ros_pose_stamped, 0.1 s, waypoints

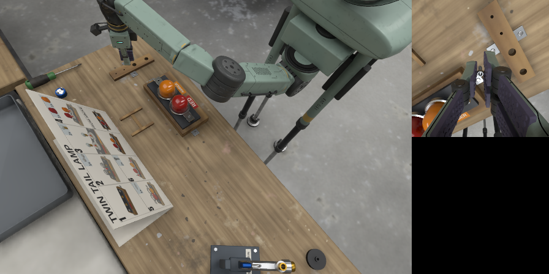R 620 -429 982, 0 -1 -100, -64 -77 1, 8. Camera 917 151 1714, -37 -23 -90, -71 69 11
pose: {position: {x: 0.6202, y: -0.4288, z: 0.9822}, orientation: {x: 0.940, y: -0.340, z: 0.002, w: 0.004}}
gripper: {position: 0.0080}

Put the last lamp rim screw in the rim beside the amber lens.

pose: {position: {x: 0.6134, y: -0.4144, z: 0.9835}, orientation: {x: 0.974, y: -0.228, z: -0.001, w: 0.000}}
gripper: {position: 0.0000}
